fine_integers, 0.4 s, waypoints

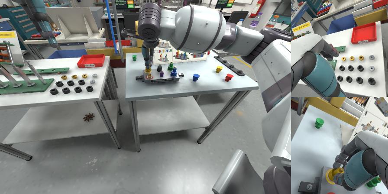R 674 -414 77, 0 0 -100, 66 -75 1, 8, tips 20 43 153, 34 72 154, 8 72 153. L 768 -45 265, 0 0 -100, -100 0 0, 119, tips 22 14 152, 30 -130 154, 6 -130 154. Base. Camera 240 -50 378, 55 -44 -71, -62 -78 0
67414,-41449,7671,29360,11032,37,831,2033,4339,15296,3394,7243,15425,847,7178,15346,76796,-4473,26515,22210,-22215,3,11900,2153,1355,15194,2991,-12966,15357,582,-13018,15446,0,0,0

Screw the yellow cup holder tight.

67425,-41475,7708,28726,12646,-6,1162,2020,4183,15225,3408,7472,15412,839,7438,15317,76805,-4511,26495,22204,-22222,2,11900,2153,1355,15194,2991,-12966,15357,582,-13018,15446,-2,1,1
